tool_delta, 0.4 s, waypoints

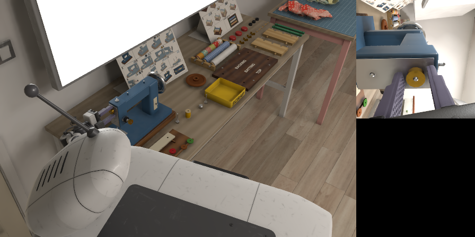R -288 1042 1211, 60 0 80, -16 -98 13, 32. Base. Camera 1266, 0 66 75, 100 0 0

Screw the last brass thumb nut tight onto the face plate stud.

R500500500500500500494 B500500500
